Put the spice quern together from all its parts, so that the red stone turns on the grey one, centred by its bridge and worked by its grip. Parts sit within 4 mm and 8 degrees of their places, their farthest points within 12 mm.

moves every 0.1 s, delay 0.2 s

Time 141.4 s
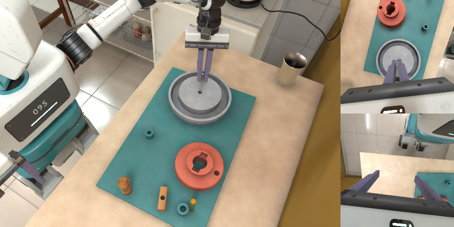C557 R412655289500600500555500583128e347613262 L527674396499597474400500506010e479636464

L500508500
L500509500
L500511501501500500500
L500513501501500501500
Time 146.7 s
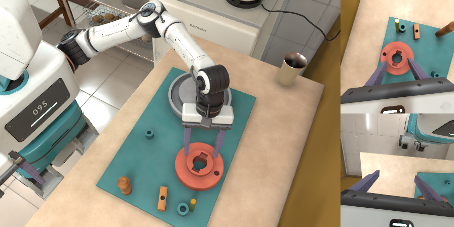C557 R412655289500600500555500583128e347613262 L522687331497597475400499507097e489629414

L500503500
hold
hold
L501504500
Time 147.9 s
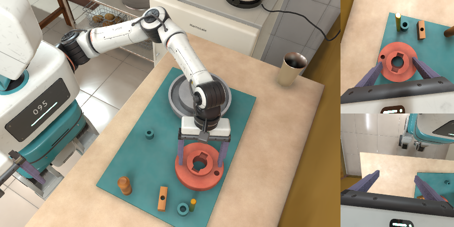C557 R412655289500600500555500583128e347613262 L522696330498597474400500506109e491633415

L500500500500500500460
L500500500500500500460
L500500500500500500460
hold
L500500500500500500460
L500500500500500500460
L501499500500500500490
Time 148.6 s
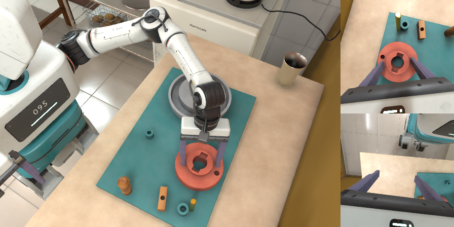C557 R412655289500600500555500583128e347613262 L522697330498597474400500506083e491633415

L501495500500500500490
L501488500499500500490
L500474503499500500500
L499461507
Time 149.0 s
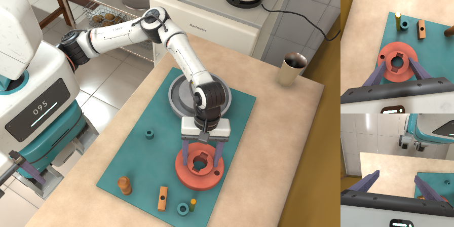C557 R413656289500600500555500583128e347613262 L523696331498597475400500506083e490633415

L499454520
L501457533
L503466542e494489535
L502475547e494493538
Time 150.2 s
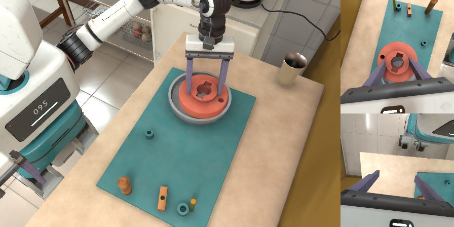C557 R413655289500600500555500583128e347613262 L526663382498596474400500506083e482627452

L501502533e494512521
L500520518e497515518
L500529506e498515514
L499527501e499513510
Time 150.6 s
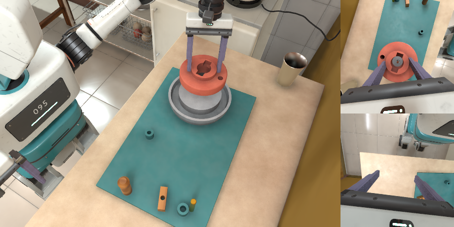C557 R413655289500600500555500583128e347613262 L527665397499597474400500506083e479632462

L499523500e500511507
L499519500e499511507
L499512500e499507505
L499505500e499503503
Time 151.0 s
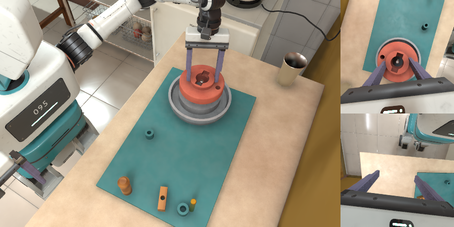C557 R413655289500600500555500583128e347613262 L527678397499597474400500506083e479638465

Le499500501
hold
hold
hold
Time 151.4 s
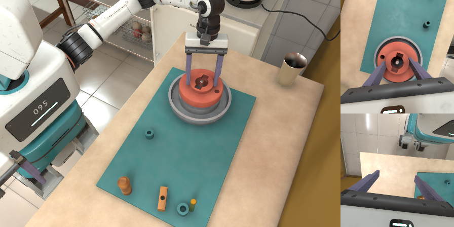C557 R413656289500600500555500583128e347613262 L527680397498597474400500506083e479639466

hold
hold
L498495500
hold
hold
L499495500
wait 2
L499498500
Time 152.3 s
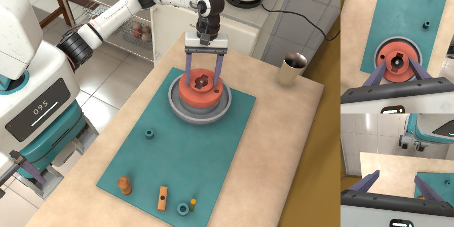C557 R413655289500600500555500583128e347613262 L527680397498597474400500506083e479639466

L499501499
L499503500
L499502500
L499499500
hold
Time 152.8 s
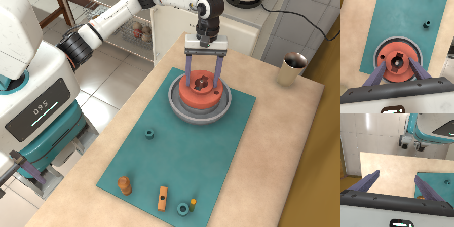C557 R413656289500600500555500583128e347613262 L527682397498597474400500506083e479640467

L499496500
hold
L499500500500500500518
hold
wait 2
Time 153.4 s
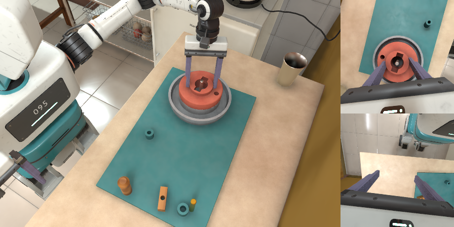C557 R413655289500600500555500583128e347613262 L527683397498597474400500506083e479640466

hold
hold
L500500500
L500495500
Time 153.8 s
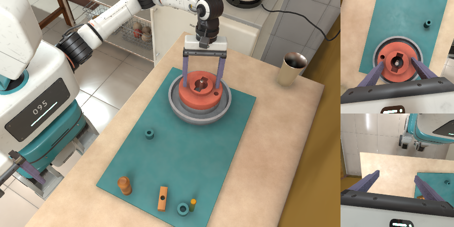C557 R412656289500600500555500583128e347613262 L526683397498597474400500506101e479640467

L499488499
L497479492
L494476483500501500460
L488487468500501500460e504484483
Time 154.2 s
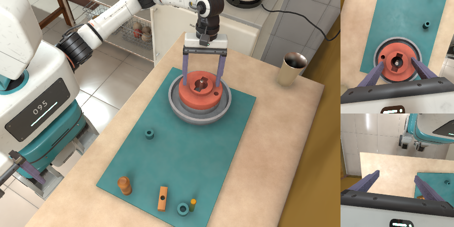C557 R412655289500600500555500583128e347613262 L526677395498597474400500506101e479638465

L484501456500501500460e506485480
L482508451e508488477
L481510450500501500460e508490476
L481511450499501500471e508491473
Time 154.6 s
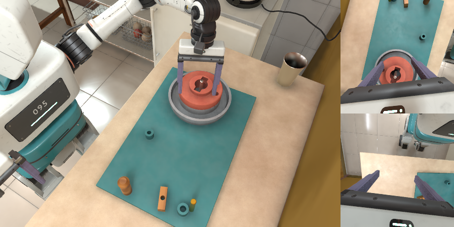C557 R412655289500600500555500583128e347613262 L519676378498597475400500508077e482631455

L482510450e507491471
L482510451499501500500e507491468
L481510451e506492465
L481510451e504493463
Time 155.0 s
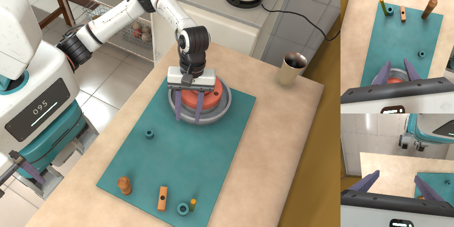C557 R412655289500600500555500583128e347613262 L512680358498597475400500509048e485628445

L482510450499501500500
L482509450
L482510451
L482509452499501500500
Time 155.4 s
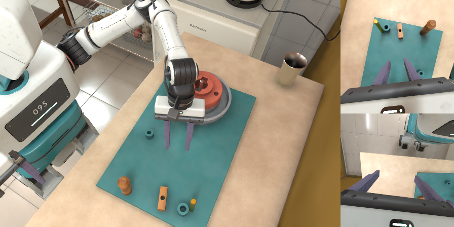C557 R412655289500600500555500583128e347613262 L503685333497597475401500510048e487625423

L483509454
L487511464e495501467
L491512475
L495511487
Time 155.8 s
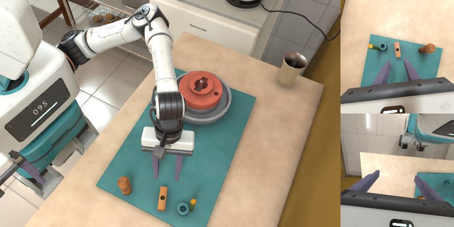C557 R412655289500600500555500583128e347613262 L496689315497597475401500511048e486625408

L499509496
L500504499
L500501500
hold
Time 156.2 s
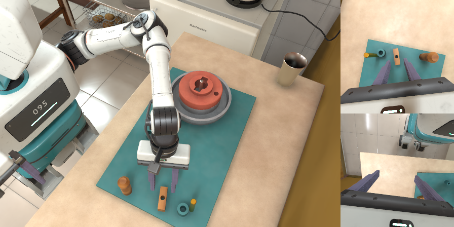C557 R412655289500600500555500583128e347613262 L494693310497596474401500511048e485627402

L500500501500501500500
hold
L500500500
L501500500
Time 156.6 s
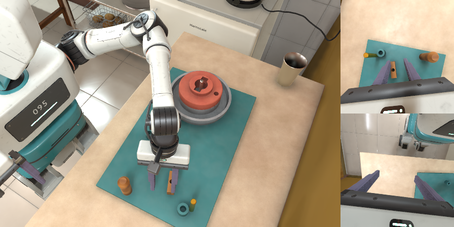C557 R412655289500600500555500583128e347613262 L494693310497596474401500512048e485627402

L502501503
L504501508
L509502515
L513503521500501500500
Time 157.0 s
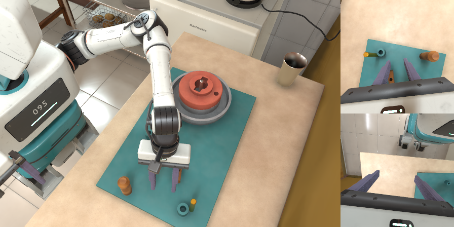C557 R412655289500600500555500583128e347613262 L494694311497596474401500512048e485627402

L514505525500502500500
L514506525
L509510515
L503513505
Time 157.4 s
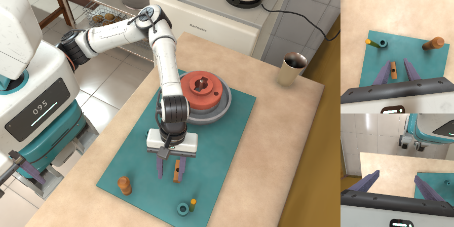C557 R412655289500600500555500583128e347613262 L501696322496596474401500514048e489629413

L500512500
L499508500
L499509500501501500460
L500508500501501501460
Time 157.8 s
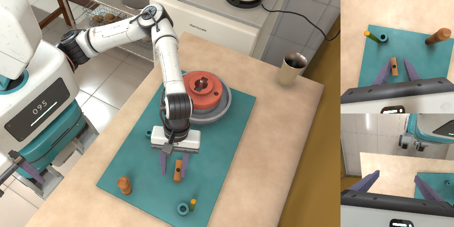C557 R412655289500600500555500583128e347613262 L502699323497596473401501514048e489630415

L499508500501500502460
hold
hold
L496509500501500502471
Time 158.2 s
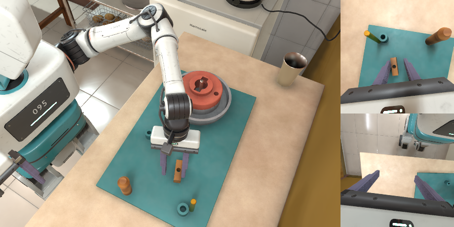C557 R412655289500600500555500583128e347613262 L502699323498596473401502514040e489630415

L497509500501500501500
L499509500
hold
hold
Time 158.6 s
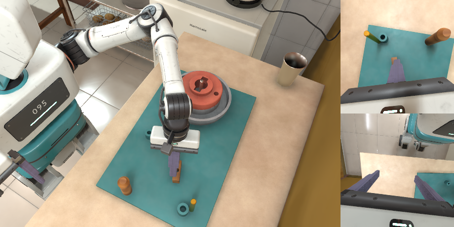C557 R412655289500600500555500583128e347613262 L502699323497596473401501514000e489630415

hold
L499504500
L500499501501500501540e498496498
L503492506501500501540
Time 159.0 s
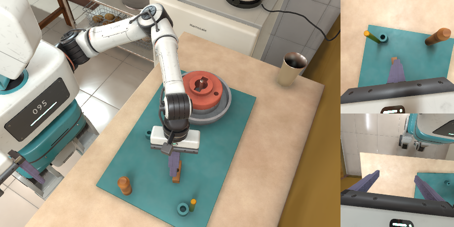C557 R412655289500600500555500583128e347613262 L501698323497596474401501514000e489630415

L505485511500500500540
L507487515499500500537
L507496516500499500500
L506500512
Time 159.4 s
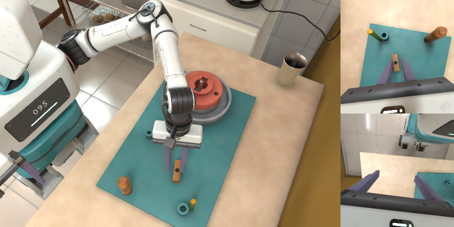C557 R412655289500600500555500583128e347613262 L504694328497596474401500514048e489628418

L504500508
hold
hold
hold
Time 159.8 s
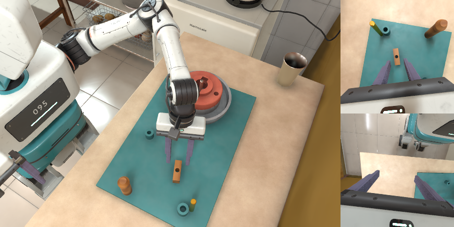C557 R412655289500600500555500583128e347613262 L505694331497597474401500513048e489628422

hold
hold
L501501501
hold
L501501500
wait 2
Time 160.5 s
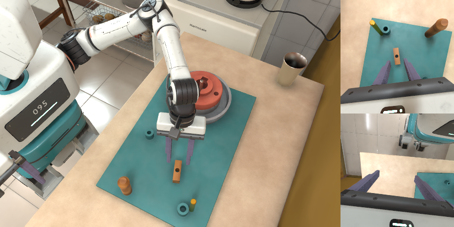C557 R412655289500600500555500583128e347613262 L506694332497597474401500513048e489629422

L499504500
L499508500
L499511500
L499513500
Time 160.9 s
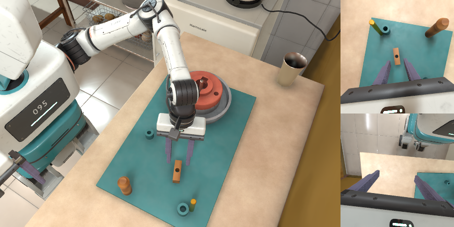C557 R412655289500600500555500583128e347613262 L506696331497597474401500513048e489629422

L500511500500501501500
L500506500
L500503500
L500501500
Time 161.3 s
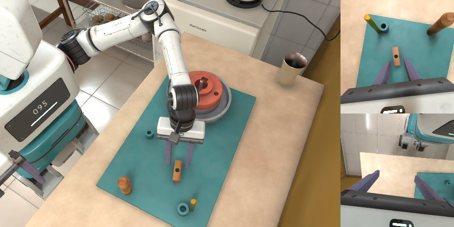C557 R412655289500600500555500583128e347613262 L505700331496597474401499514048e490631422

hold
L500500499500500500460
L500500500500500499460
L500500500500500500460
hold
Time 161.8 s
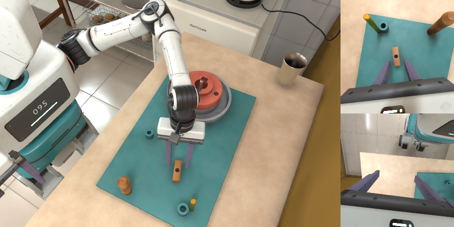C557 R412655289500600500555500583128e347613262 L505701331496597474401499514048e490631422

L500500500500500500500
L500500500500500500474
L500499500
L500495500
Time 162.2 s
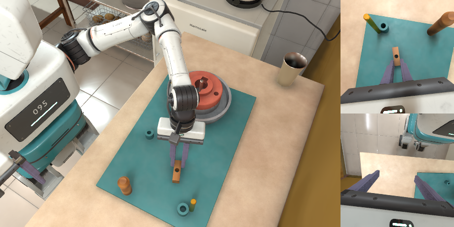C557 R412655289500600500555500583128e347613262 L505701331496597474401500514021e490631422

L500489501
L502479506500501499500
L505472513500502500500
L509473527500504500500e495493521
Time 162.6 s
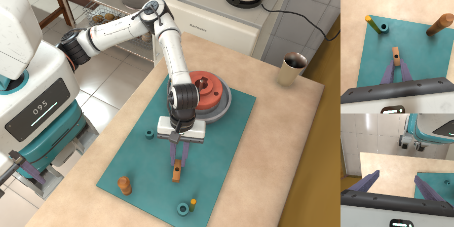C557 R412655289500600500555500583128e347613262 L505697332496597474401500514021e490630423

L513478539500506500500e496498531
L515481545500508501500e497503533
L516483547501508501500e496504531
L516484546501507500500e495504528
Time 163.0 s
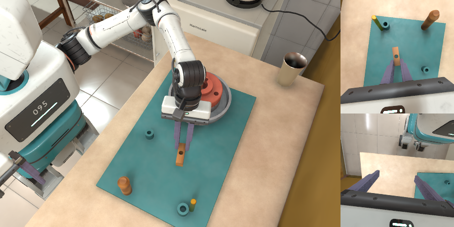C557 R412655289500600500555500583128e347613262 L510686345494596474402500521021e488629435

L516484545501507500500e494504526
L516483546500508500500e494504523
L516483546500508500500
L515483546501508500500
